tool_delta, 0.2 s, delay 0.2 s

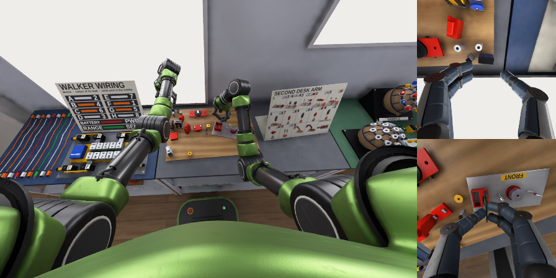R 75 643 496, 5 100 -1, 97 -5 -23, 0, tips 0 -9 144, 12 10 146, -12 8 146. L -255 650 634, 0 100 0, -100 0 5, 49, tips 0 34 145, 12 -32 147, -12 -32 147. Base. Camera 1491, 0 87 49, 100 0 0

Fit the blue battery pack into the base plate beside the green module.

R500499521500500500499t500526485i500474485m500472483 L499500520500500500501t500500500i500499500m500499500 B500500500
